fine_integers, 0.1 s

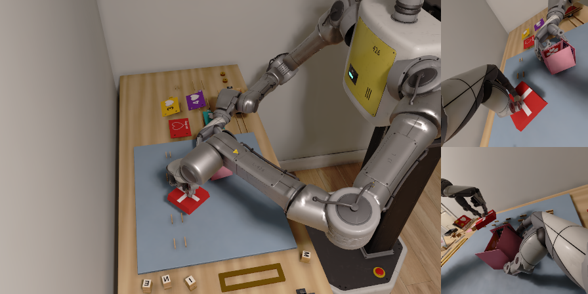R 574 -16 39, -10 88 -47, 100 9 -3, 48, tips 11 7 134, 17 93 136, 7 48 68, -11 47 60. L 685 162 103, 1 -1 -100, -42 91 -1, 3, tips 16 -37 134, 17 -65 135, 7 -48 68, -11 -46 61. Base. Camera 720 895 942, -13 -72 -68, -98 18 0
57443,-1635,3902,-14847,-15988,-8564,4787,1139,658,13383,1732,9295,13562,660,4835,6752,-1060,4667,6038,68451,16178,10273,-6682,30655,-105,342,1632,-3686,13386,1731,-6454,13499,713,-4842,6795,-1068,-4550,6071,0,0,0

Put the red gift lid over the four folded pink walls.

57463,-1659,3906,-14848,-15984,-8568,3320,539,2046,13261,1776,8074,13466,660,4837,6742,-1059,4617,6029,65753,12651,12476,-4947,31078,-58,0,1729,-5059,12973,1927,-5156,13032,709,-4857,6761,-1067,-4704,6025,-1,3,3
